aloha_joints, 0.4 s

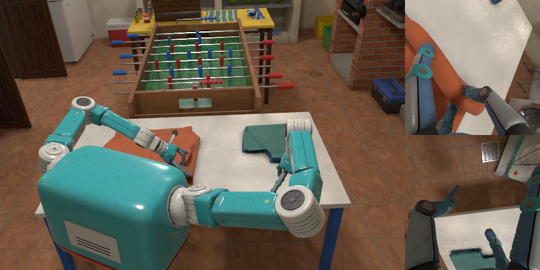R joints 75 122 -57 119 118 -94 -42, 290 -491 234, 1 1 -100, 48 88 1, 64, tips 0 -39 123, 96 0 109, 0 39 123, -96 0 109. L joints 89 44 -87 121 -133 41 57, 429 -31 88, 36 -64 -68, 33 -59 74, 0, tips 0 -11 117, 75 0 122, 0 -24 121, -75 0 122. Torso joints 357. Base. Camera -636 -641 1055, 74 37 -56, 41 -91 -5
[1.554, 0.766, -1.513, 2.108, -2.328, 0.718, 0.988, 0.00, 0.000, -0.011, 0.117, 0.075, 0.000, 0.122, 0.000, -0.024, 0.121, -0.075, 0.000, 0.122, 1.302, 2.137, -1.000, 2.076, 2.060, -1.641, -0.730, 0.51, 0.000, -0.039, 0.123, 0.096, 0.000, 0.109, 0.000, 0.039, 0.123, -0.096, 0.000, 0.109, 0.357, 0.000, 0.000, 0.000]

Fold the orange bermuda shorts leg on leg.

[1.568, 0.709, -1.515, 2.068, -2.303, 0.694, 0.943, 0.00, 0.000, -0.032, 0.094, 0.075, 0.000, 0.122, 0.000, 0.016, 0.091, -0.076, 0.000, 0.122, 1.302, 2.122, -0.990, 2.077, 2.060, -1.646, -0.711, 0.52, 0.000, -0.039, 0.123, 0.095, 0.000, 0.109, 0.000, 0.039, 0.123, -0.095, 0.000, 0.109, 0.357, 0.006, -0.003, 0.061]
